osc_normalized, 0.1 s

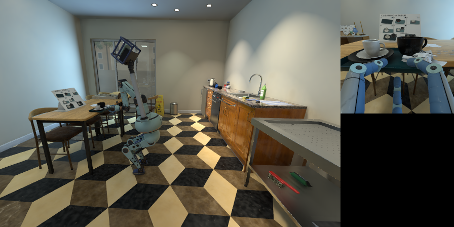R 466 -248 20, 100 0 0, 0 -86 -50, 50, tips 0 -33 146, 29 16 146, -29 17 146. Base. Camera -426 1643 493, 2 -96 -27, -100 -3 2

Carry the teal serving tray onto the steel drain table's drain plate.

[0.019, -0.008, -0.001, 0.000, -0.001, -0.029, 0.30, 0.000, 0.000, 0.000, 0.000, 0.000, 0.000, 0.000, 0.000, 0.000, 0.000, 0.000, 0.000]
